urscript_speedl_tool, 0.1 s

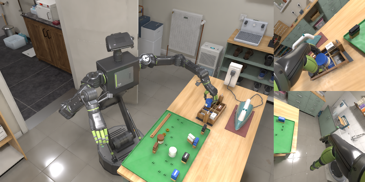R -178 906 732, 0 100 0, 43 0 -90, 96, tips 15 -12 123, 21 106 124, 4 106 125, -13 107 122, -28 104 102. L 558 1119 1231, 1 100 0, -77 0 64, 41, tips 15 -20 124, 24 -76 126, 6 -75 125, -10 -42 56, -22 -42 51. Base. Camera 1256, 0 64 77, 100 0 0

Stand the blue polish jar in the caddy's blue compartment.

speedl(in_tool([0.000, 0.000, 0.000, 0.00, 0.00, 0.00]), a=5) # right
rq_move(0) # right
set_thumb([0.000, 0.000, 0.000]) # right
set_index([0.000, 0.000, 0.000]) # right
set_middle([0.000, 0.000, 0.000]) # right
set_ring([0.000, 0.000, 0.000]) # right
set_little([0.000, 0.000, 0.000]) # right
speedl(in_tool([-0.020, -0.002, 0.070, 0.00, 0.00, 0.00]), a=5) # left
rq_move(185) # left
set_thumb([0.000, 0.000, 0.000]) # left
set_index([0.000, 0.000, 0.000]) # left
set_middle([0.000, 0.000, 0.000]) # left
set_ring([0.000, 0.000, 0.000]) # left
set_little([0.000, 0.000, 0.000]) # left
set_base([0.000, 0.000, 0.00])
